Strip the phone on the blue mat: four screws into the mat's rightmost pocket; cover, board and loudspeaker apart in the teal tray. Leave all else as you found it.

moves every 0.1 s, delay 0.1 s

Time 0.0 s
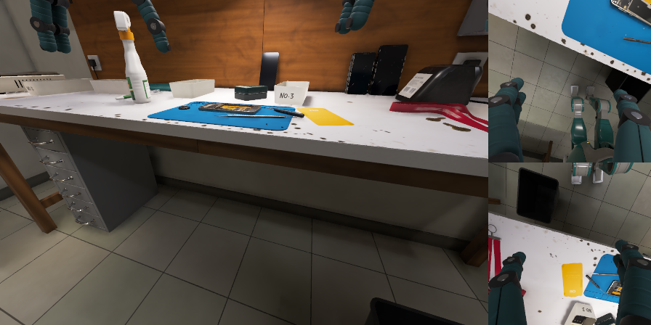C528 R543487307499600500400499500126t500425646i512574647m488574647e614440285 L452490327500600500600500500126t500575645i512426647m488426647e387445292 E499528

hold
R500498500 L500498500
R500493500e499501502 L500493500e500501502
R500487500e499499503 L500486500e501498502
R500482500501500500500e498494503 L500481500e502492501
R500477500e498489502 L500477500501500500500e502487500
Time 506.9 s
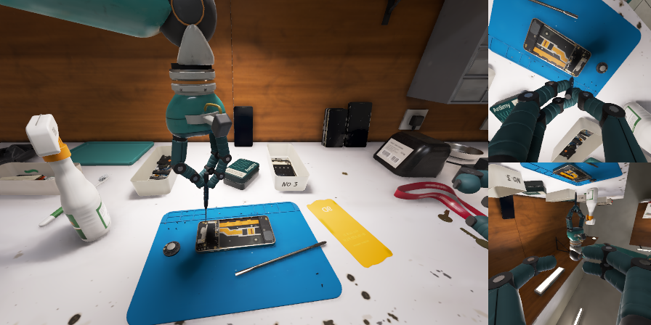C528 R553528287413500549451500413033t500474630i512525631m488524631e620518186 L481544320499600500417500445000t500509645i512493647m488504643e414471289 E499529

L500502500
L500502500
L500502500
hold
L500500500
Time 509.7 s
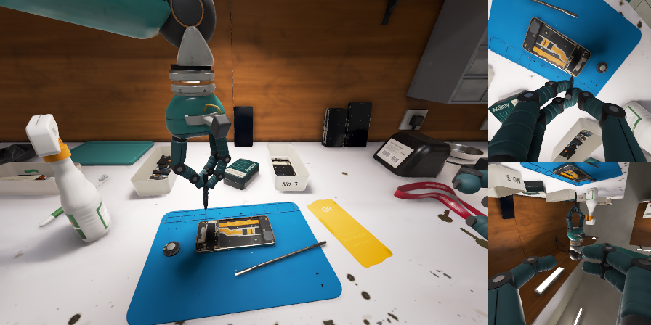C528 R553528287413500549451500413033t500474630i512525631m488524631e620518186 L481545320499600500417500445000t500509645i512493647m488504643e414471289 E499529

L500502500
L500500500
hold
hold
hold
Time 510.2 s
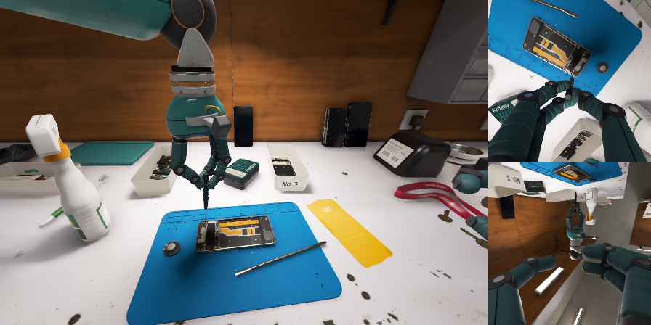C528 R553528287413500549451500413033t500474630i512525631m488524631e620518186 L481545320499600500417500445000t500509645i512493647m488504643e414471289 E499529

hold
hold
hold
hold
L500499500
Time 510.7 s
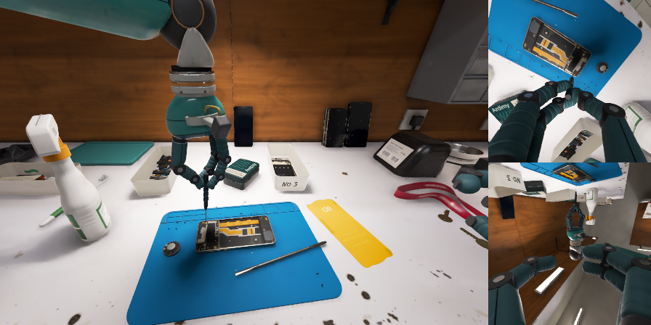C528 R553528287413500549451500413033t500474630i512525631m488524631e620518186 L481545320499600500417500445000t500509645i512493647m488504643e414471289 E499529

L500498500
L500499500
L500501500
L500502500
L500502500
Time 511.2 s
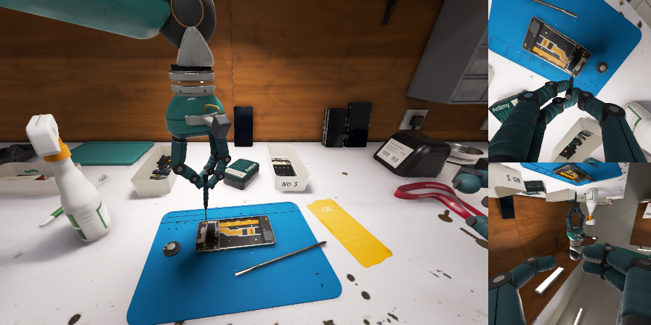C528 R553528287413500549451500413033t500474630i512525631m488524631e620518186 L481544320499600500417500445000t500509645i512493647m488504643e414471289 E499529

L500502500
L500502500
L500502500
L500503500
hold
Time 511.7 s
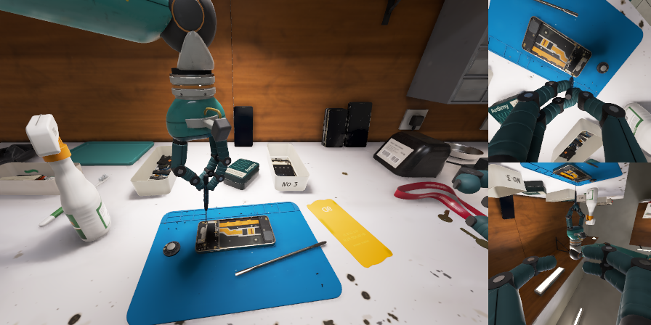C528 R553528287413500549451500413033t500474630i512525631m488524631e620518186 L481545320499600500417500445000t500509645i512493647m488504643e414472289 E499529

L500500500
hold
hold
hold
hold
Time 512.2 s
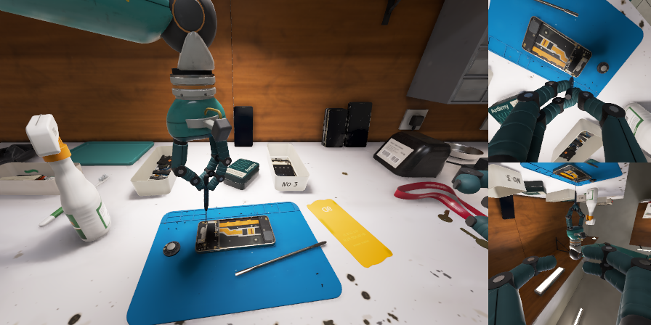C528 R553528287413500549451500413033t500474630i512525631m488524631e620518186 L481545320499600500417500445000t500509645i512493647m488504643e415472289 E499529

hold
hold
hold
hold
hold
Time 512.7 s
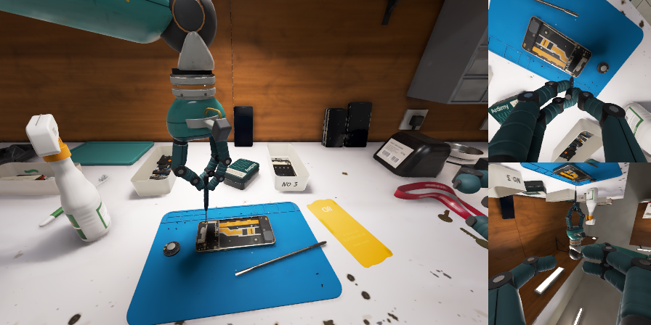C528 R553528287413500549451500413033t500474630i512525631m488524631e620518186 L481545320499600500417500445000t500509645i512493647m488504643e415472289 E499529

hold
hold
hold
L500497500
L500494500
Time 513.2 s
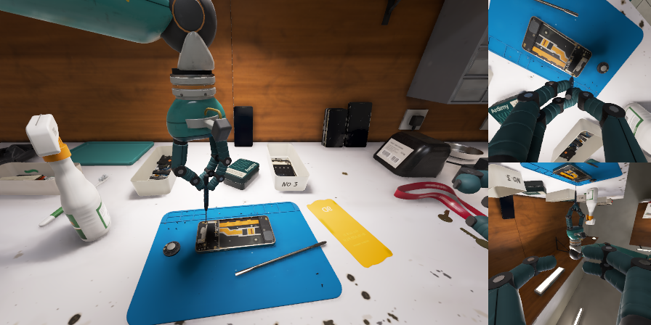C528 R553528287413500549451500413033t500474630i512525631m488524631e620518186 L481545320499600500417500445000t500509645i512493647m488504643e415472289 E499529

L500493500
L500494500
L500496500
hold
hold
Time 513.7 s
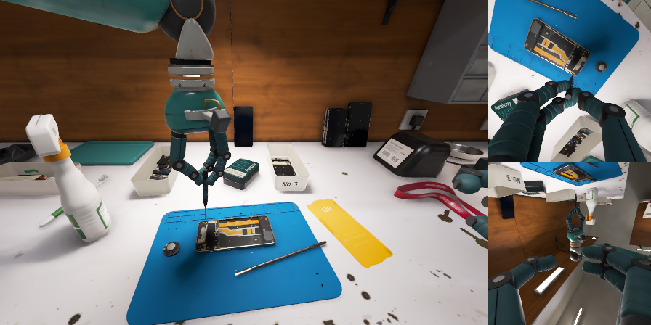C528 R553528287413500549451500413033t500474630i512525631m488524631e620518186 L481543320499600500417500445000t500509645i512493647m488504643e414470289 E499529

hold
L500502500
L500503499
L500503499
L500502500
L500503500
L500503500
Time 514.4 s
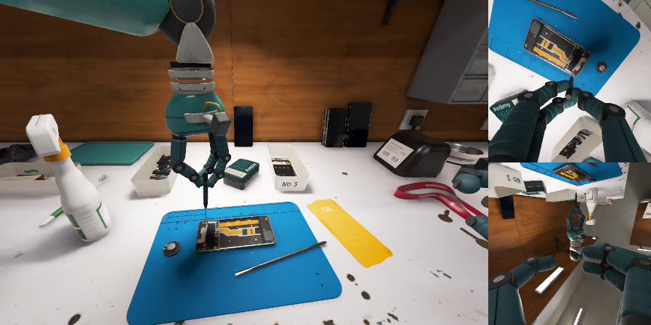C528 R553528287413500549451500413033t500474630i512525631m488524631e620518186 L481544320499600500417500445000t500509645i512493647m488504643e414471289 E499529

L500502500
L500502500
L500502500
L500502500
hold
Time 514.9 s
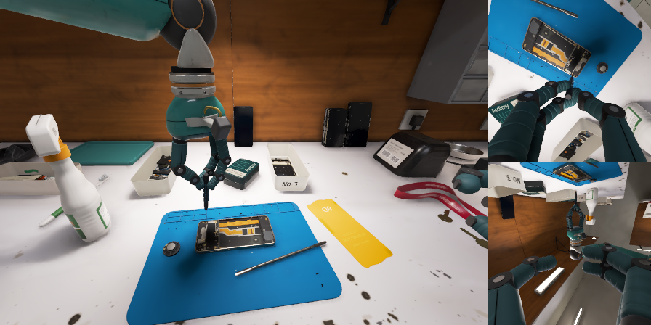C528 R553528287413500549451500413033t500474630i512525631m488524631e620518186 L481545320499600500417500445000t500509645i512493647m488504643e414472289 E499529

L500501500
hold
hold
hold
L500499500
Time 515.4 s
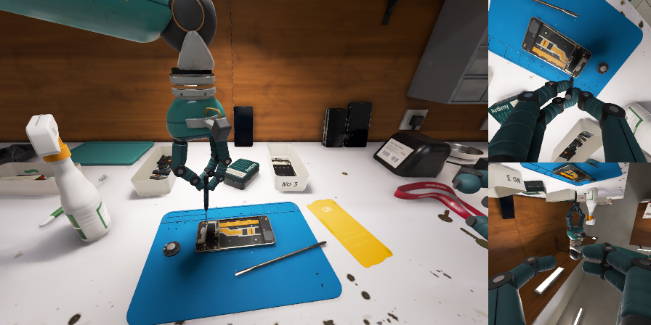C528 R553528287413500549451500413033t500474630i512525631m488524631e620518186 L481545320499600500417500445000t500509645i512493647m488504643e414472289 E499529

L500497500
L500496500
L500496500
L500494500
L500492500
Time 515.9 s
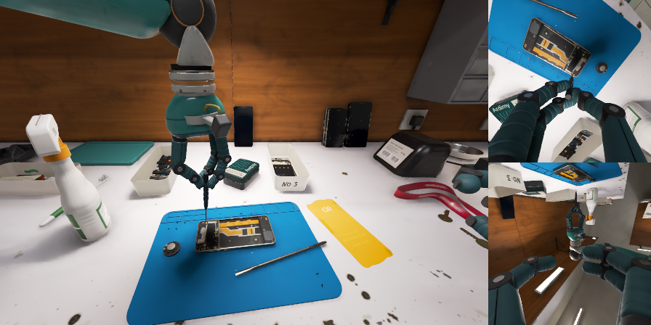C528 R553528287413500549451500413033t500474630i512525631m488524631e620518186 L481544320499600500417500445000t500509645i512493647m488504643e414471289 E499529

L500494500
hold
hold
R488502504 L504492497500480499500
R475504507 L508484494500460498500
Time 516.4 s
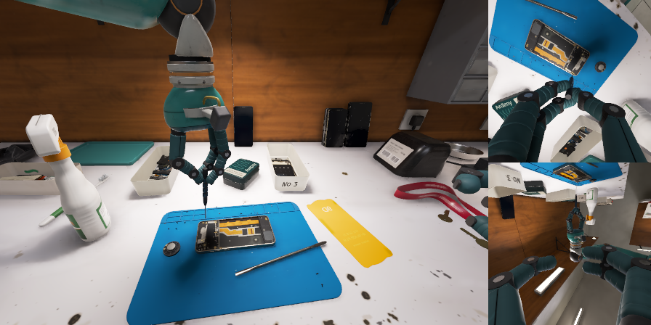C528 R553528287413500549451500413033t500474630i512525631m488524631e620518186 L481542320499600500417500445000t500509645i512493647m488504643e414470289 E499529

R470505508 L509482492501452498500
R471505508 L509484492501451499500
R471505509 L509485492501451499500
R471505509 L510486491502451499500
R471505508 L509488491502451499500
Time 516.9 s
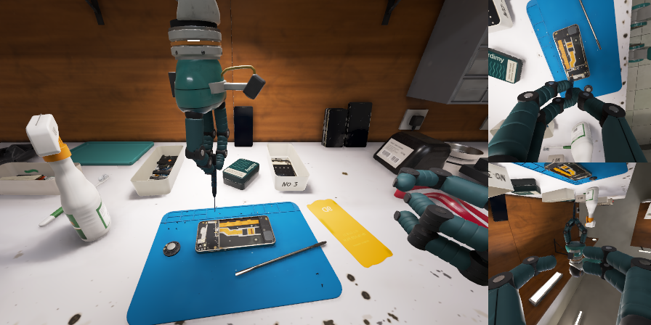C528 R538530292413500549451500413033t500474630i512525631m488524631e618523194 L486533316501600502485502401000t500509645i512493647m488504643e415467289 E499529

R471505508 L509489492502451499500
R471505508 L510491492502451500500
R471505509 L510492492502451500500
R471505509 L510494492501451500500e514493503
R471505508 L510496492501450501500
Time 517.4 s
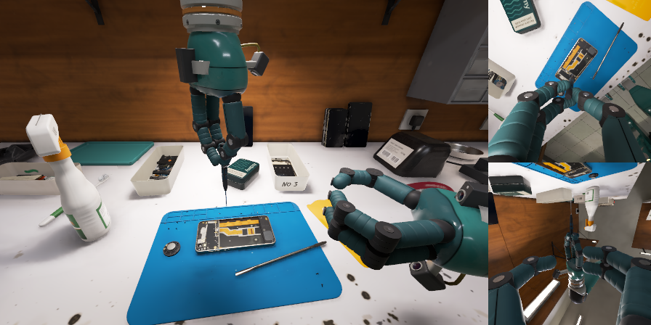C528 R522533297413500549451500413033t500474630i512525631m488524631e615528206 L491528311498600506569506428000t500509645i512493647m488504643e419464291 E499529

R471505508 L509497493501450501500
R470505510 L508499492501454501500
R465503516 L506499495501472501500
R462501520 L503499499500490501500
R470500517
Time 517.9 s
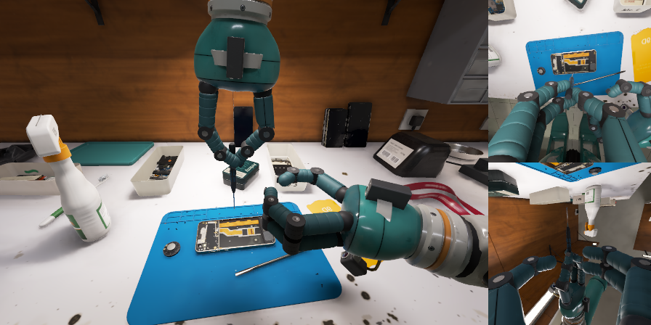C528 R505535303413500549451500413033t500474630i512525631m488524631e609531221 L495526307492600504600508499000t500509645i512493647m488504643e426463292 E499529

R482500511 L500500500500500500500
R488500507
R489500506
R493500504
hold
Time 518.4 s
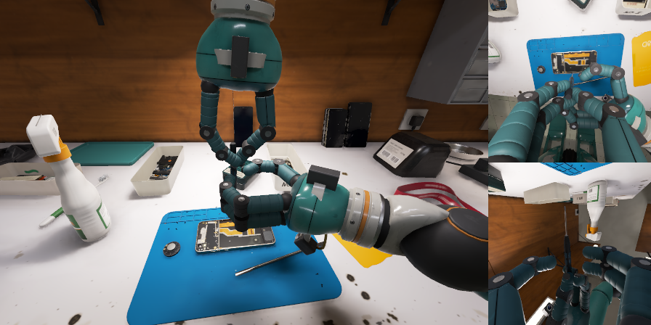C528 R494535309413500549451500413033t500474630i512525631m488524631e605531236 L495526307492600504600508501000t500509645i512493647m488504643e426463292 E499529

hold
R500500500
Rt500506500i500495500m500496500
Rm500495500
Ri500494500m500495500
Rt500503500i500494500m500495500
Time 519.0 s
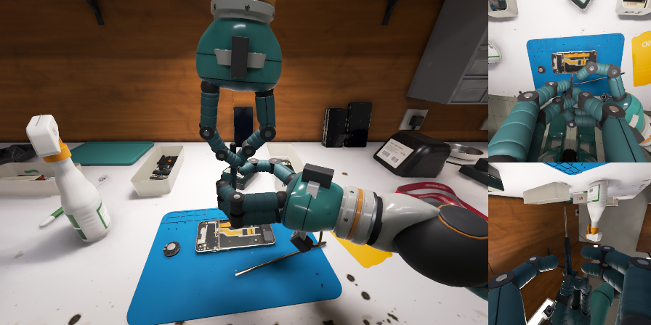C528 R493535310413500549451500413027t500478630i512522631m488522631e604530236 L495526307492600504600508501000t500509645i512493647m488504643e426463292 E499529

Ri500494500m500495500
Rt500502500i500494500m500495500
Rt500503500i500494500m500495500
Rt500504500i500494500m500495500
Rt500504500i500494500m500495500
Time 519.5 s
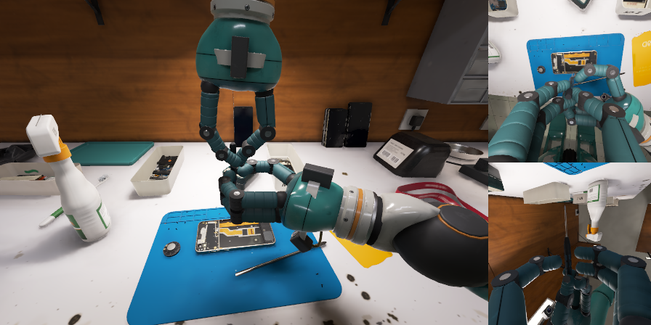C528 R493535310413500549451500413015t500482630i512513631m488515631e604530236 L495526307492600504600508501000t500509645i512493647m488504643e426463292 E499529

Rt500504500i500494500m500495500
Rt500504500i500494500m500495500
Rt500505499i500496499m500495500
Rt500500499i500499499m500495500
Rt500502498i500497498m500499499
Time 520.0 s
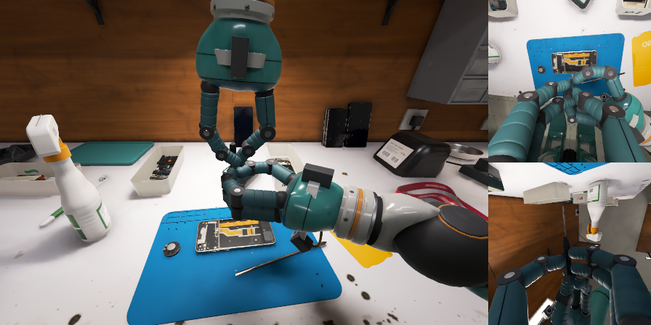C528 R493535310413500549451500413003t500487631i512507632m488508631e604530236 L495526307492600504600508501000t500509645i512493647m488504643e426463292 E499529

Rt500503497i500496497m500499498
hold
Rt500505498i500495498m500497498
hold
Rt500506497i500494497m500496498
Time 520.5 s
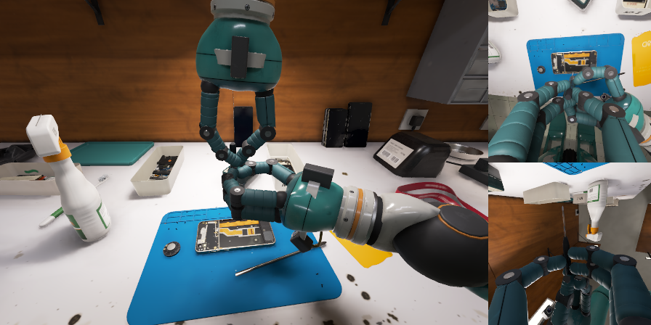C528 R493535310413500549451500413003t500487629i512506631m488507630e604530237 L495526307492600504600508501000t500509645i512493647m488504643e426463292 E499529

hold
hold
Lt500493497i500508496m500501499
Lt500501500i500501500m500501500
Lt500502500i500499500m500498500
Lt500503500i500498500m500497500
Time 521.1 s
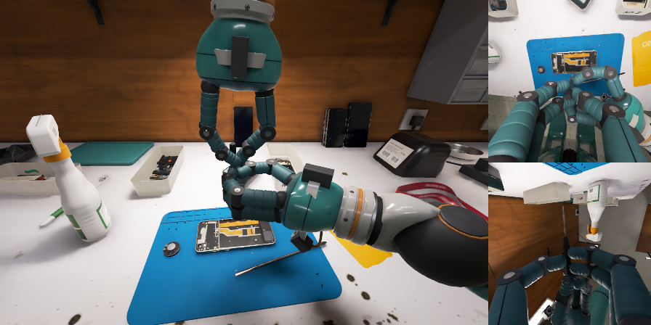C528 R493535309413500549451500413002t500487630i512506631m488507631e604530236 L495526307492600504600508501000t500510645i512492647m488503643e426463292 E499529

Lt500503499i500496499m500495500
Lt500507500i500492499m500486502
Lt500510500i500487499m500480503
Li500490500m500482503
Lm500488502
